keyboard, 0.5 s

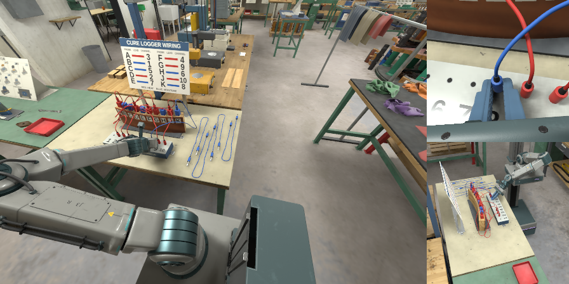R -335 614 582, -4 65 76, 100 1 4, 13. Base. Head -77 47. Camera 680, 0 73 68, 100 0 0

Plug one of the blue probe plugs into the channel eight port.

> r6 x13
